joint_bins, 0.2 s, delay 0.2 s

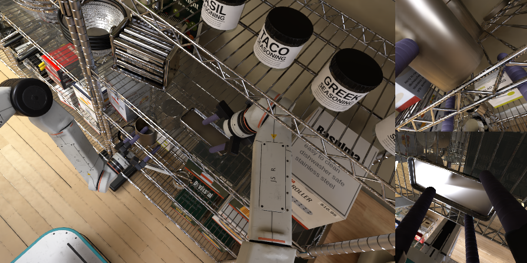R joints 97 37 93 70 78 104 -58, 729 -161 276, 0 38 -93, 86 -47 -19, 82. L joints 77 10 35 87 -158 -122 159, 687 83 -2, 99 0 14, 7 -87 -50, 116. Torso joints 738. Camera 338 -263 937, 47 19 -86, 63 -76 17

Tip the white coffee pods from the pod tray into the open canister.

128 128 128 128 128 128 128 215 128 128 128 128 128 128 128 255 128
